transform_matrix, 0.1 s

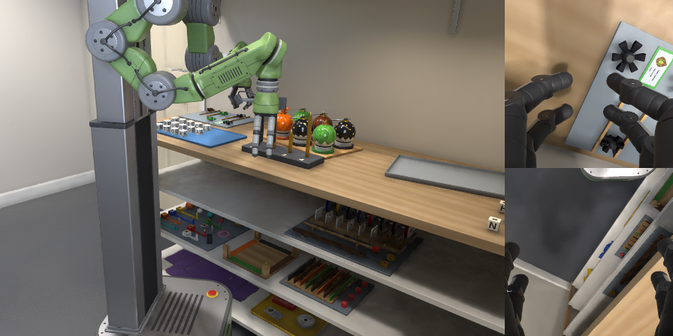R 350 -168 160, 0 0 -100, 0 100 0, 126, tips 18 -74 147, 18 74 147, -18 74 147, -18 -74 147. L 162 688 102, 0 0 -100, -98 19 0, 32, tips 18 24 147, 18 -23 146, -18 -24 147, -18 24 147. Base. Camera 435 -1280 478, -10 94 -33, 99 12 4
right matrix: -1.000 0.000 -0.002 0.350 0.000 1.000 0.000 -0.168 0.002 0.000 -1.000 0.160; gripper: 0.126; thumb: 0.018 -0.074 0.147; index: 0.018 0.074 0.147; middle: -0.018 0.074 0.147; ring: -0.018 -0.074 0.147
left matrix: -0.188 -0.982 0.003 0.162 -0.982 0.188 -0.004 0.688 0.003 -0.003 -1.000 0.102; gripper: 0.032; thumb: 0.018 0.024 0.147; index: 0.018 -0.023 0.146; middle: -0.018 -0.024 0.147; ring: -0.018 0.024 0.147
base: 0.000 0.000 0.000

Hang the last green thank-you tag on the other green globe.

left matrix: -0.356 -0.934 0.000 0.115 -0.934 0.356 0.004 0.704 -0.003 0.001 -1.000 0.090; thumb: 0.018 0.025 0.147
